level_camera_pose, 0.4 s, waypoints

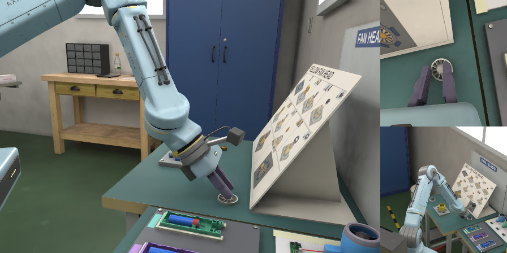R 81 274 515, 64 75 -15, -24 0 -97, 22. Base. Camera 298, 1 27 96, 100 -3 0
R520568379564575485476500403022 B500500500

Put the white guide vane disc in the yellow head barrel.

R520569378564575485477501403009
